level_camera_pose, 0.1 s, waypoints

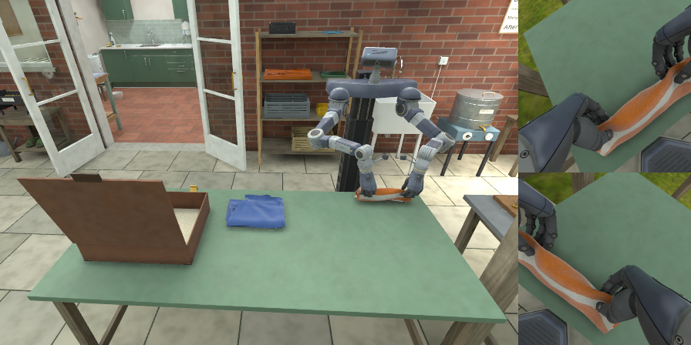R 570 877 1229, 18 88 43, 10 42 -90, 9, tips 15 35 124, 21 59 125, 5 58 125, -12 54 122, -28 55 109. L 744 876 1219, -13 88 45, 21 -42 88, 9, tips 15 -35 124, 20 -59 125, 4 -59 124, -12 -59 121, -28 -56 109. Base. Camera 1744, -1 52 85, 100 2 0
R643719557518588543510542410009t500500500i500500500m500500500r500500500l500500500 L686719555487588545521458588009t500500500i500500500m500500500r500500500l500500500 B500500500

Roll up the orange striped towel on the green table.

R643723553519580557511556418000t504532486i499483494m500492497r500499499 L686723550488580559520444580000t504469486i500514494m500506497r500501500l500501500 B501501500
